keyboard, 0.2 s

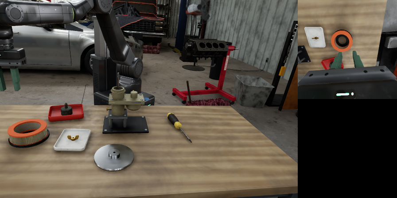R -431 248 621, 1 100 0, -99 1 -15, 31. Base. Camera 439, 3 39 92, 100 -7 0

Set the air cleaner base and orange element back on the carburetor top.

> a14 f50 s5
